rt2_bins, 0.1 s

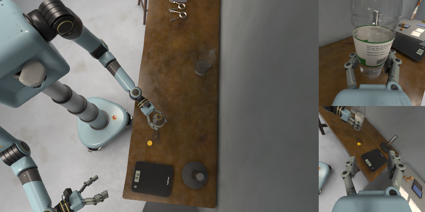R 588 -63 258, 12 91 -40, 91 6 42, 82. L 529 335 117, 98 1 -19, 1 -100 0, 57. Camera 687 206 1233, -22 16 -96, 64 77 -1

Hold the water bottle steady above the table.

0 129 133 132 136 134 121 54 138 113 129 131 127 115 128
